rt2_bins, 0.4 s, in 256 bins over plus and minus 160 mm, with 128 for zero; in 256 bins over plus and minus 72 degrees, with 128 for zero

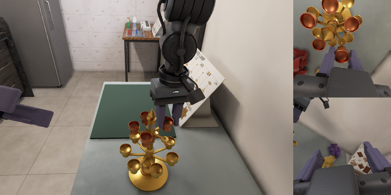R 398 -170 430, 89 42 -17, 38 -48 79, 94. L 511 95 274, 0 0 -100, 71 70 0, 32. Base. Camera 651 -263 597, -42 72 -55, 85 52 3

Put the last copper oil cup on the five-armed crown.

0 128 128 128 128 128 128 0 127 128 103 128 128 128 192 128 128 128
